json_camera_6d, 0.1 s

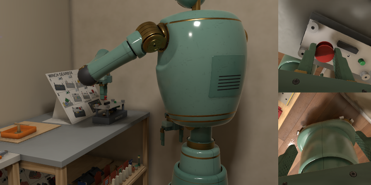R 182 273 1626, 0 99 15, 88 -8 47, 110. L -190 22 1575, 0 99 15, 22 -14 97, 32. Base. Camera 1202, 0 -99 -15
{"right": {"position": [0.182, 0.273, 1.626], "rotation": [-0.480, -0.133, 0.867, 0.877, -0.076, 0.474], "gripper": 0.110}, "left": {"position": [-0.190, 0.022, 1.575], "rotation": [-0.976, -0.030, 0.215, 0.217, -0.144, 0.965], "gripper": 0.032}, "base": [0.000, 0.000, 0.000]}

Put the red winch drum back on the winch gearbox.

{"right": {"position": [0.182, 0.273, 1.626], "rotation": [-0.480, -0.133, 0.867, 0.877, -0.075, 0.474], "gripper": 0.110}, "left": {"position": [-0.164, 0.020, 1.623], "rotation": [-0.950, -0.047, 0.309, 0.312, -0.149, 0.938], "gripper": 0.022}, "base": [0.000, 0.000, 0.000]}
